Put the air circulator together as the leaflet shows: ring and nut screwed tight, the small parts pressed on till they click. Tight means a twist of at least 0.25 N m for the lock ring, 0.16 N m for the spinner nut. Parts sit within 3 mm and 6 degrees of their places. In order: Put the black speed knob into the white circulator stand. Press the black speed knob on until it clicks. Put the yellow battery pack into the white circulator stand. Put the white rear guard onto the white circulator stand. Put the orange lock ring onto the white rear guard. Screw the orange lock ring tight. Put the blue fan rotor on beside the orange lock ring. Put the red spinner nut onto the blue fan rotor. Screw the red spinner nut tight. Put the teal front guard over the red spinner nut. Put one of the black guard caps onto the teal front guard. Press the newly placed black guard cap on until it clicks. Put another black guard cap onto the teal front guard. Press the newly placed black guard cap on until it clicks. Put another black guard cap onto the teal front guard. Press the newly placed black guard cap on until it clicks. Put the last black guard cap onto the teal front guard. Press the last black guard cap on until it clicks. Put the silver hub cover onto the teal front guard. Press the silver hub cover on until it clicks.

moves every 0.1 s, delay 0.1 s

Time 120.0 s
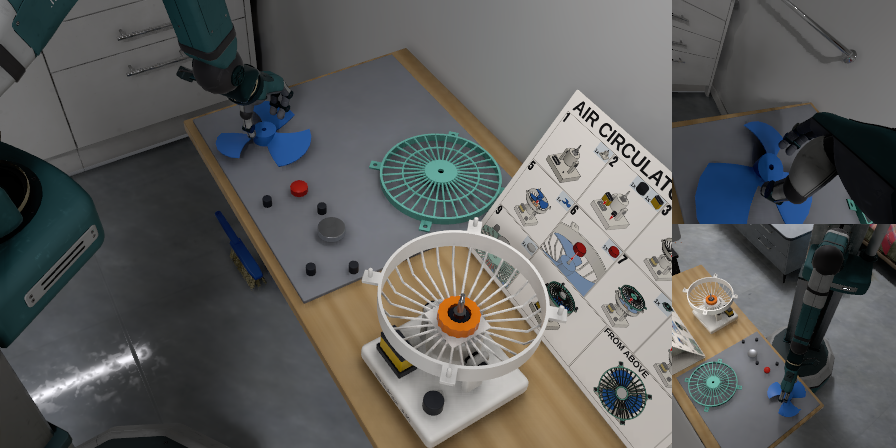C549 R467720506495600507559497580053t515513624i521581626m504581626e441585454

R500510500
R500511500500500500500
R500510500
R500507500
hold
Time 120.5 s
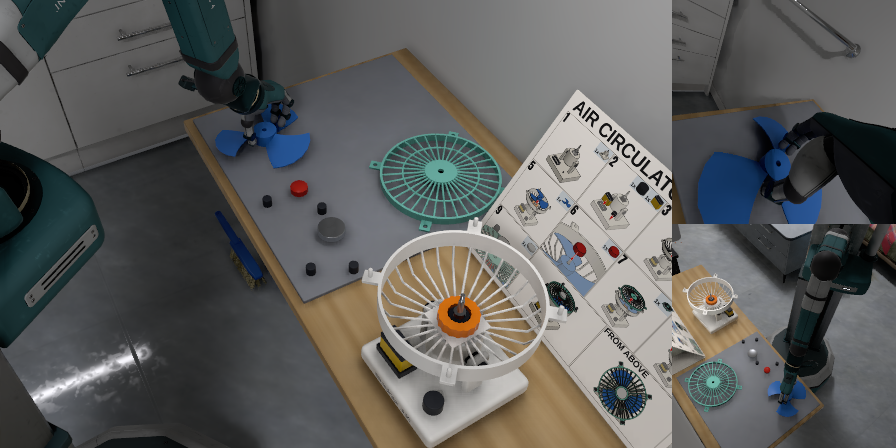C549 R467725506495600508560497580053t515513624i521581626m504581626e442589455

hold
Rt500507500i500495500m500495500
hold
Rm500495500
Rt501500500i500495500m500494500
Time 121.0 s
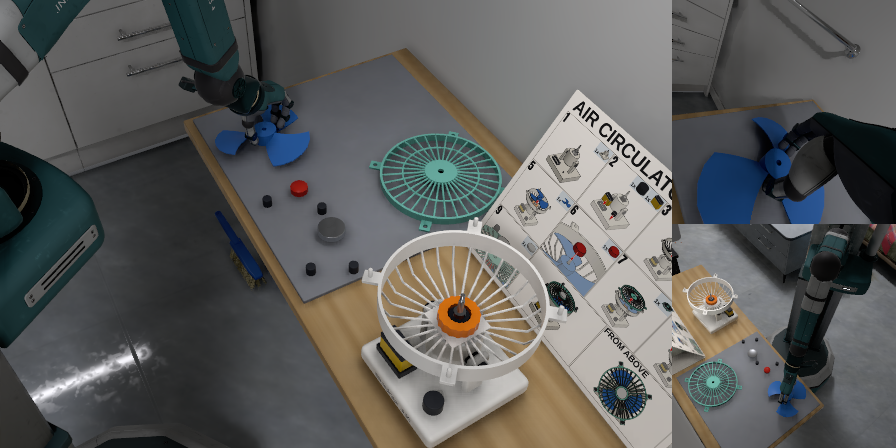C549 R467725506495600508560496580047t515517624i521580626m504578626e443589456

Rt500499500m500494500
Ri500495500m500494500
Ri500494500m500494500
Rm500494500
Ri500494499m500499499
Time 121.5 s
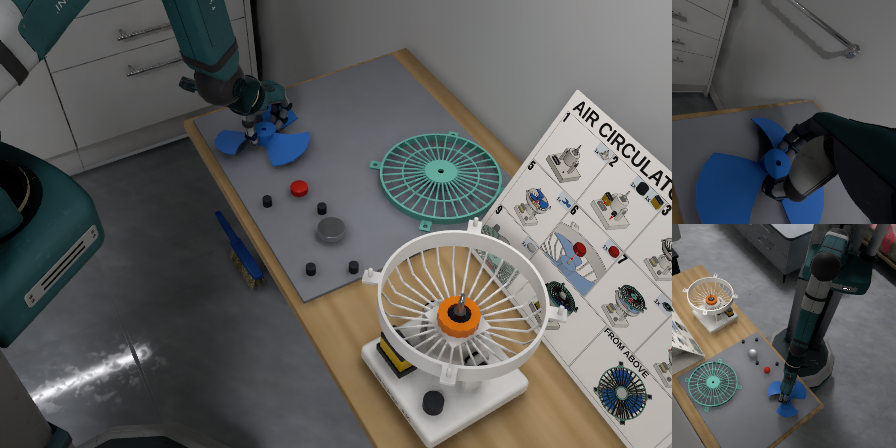C549 R467725506495600508560496580043t515516624i521578626m504569626e443589455

Rt500498500i500502499m500512499
R499501498t500498500i500503499m500515499
R499499499i500504500m500512500
Ri500503500m500503500
R500499500500501501500m500498500
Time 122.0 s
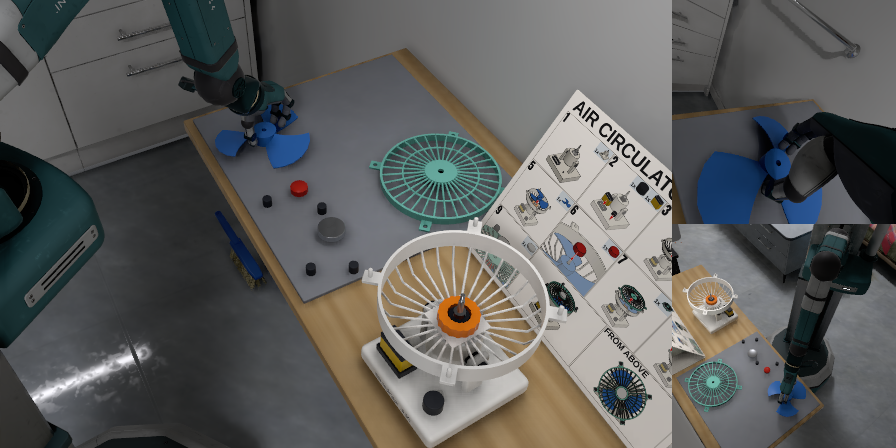C549 R467725506495600508560497580052t515514624i521580625m504582625e442589455

R500500499501502502500i500499500
R501500499502504503500i500499500
R502501498502506504500
R502501498503507504500
R501501498503507504500
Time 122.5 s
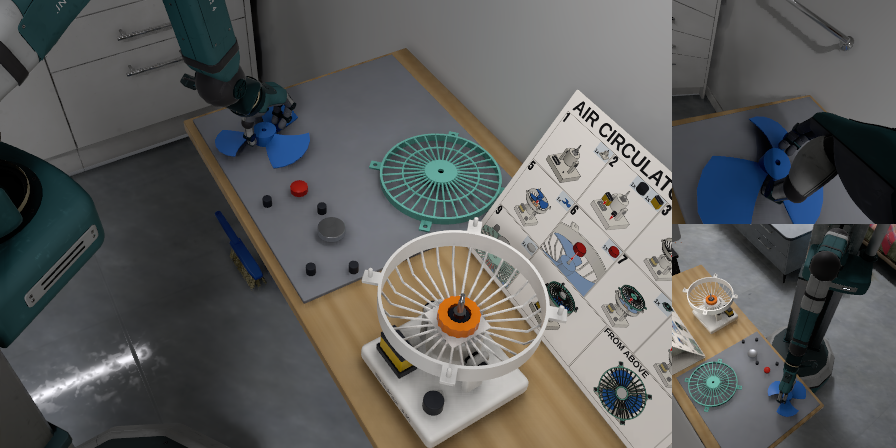C549 R467725506492599510565498576051t515514624i521580625m504580625e443589455

R501501498503507504500
R501501499502505503500
R501502499501503502500
hold
hold
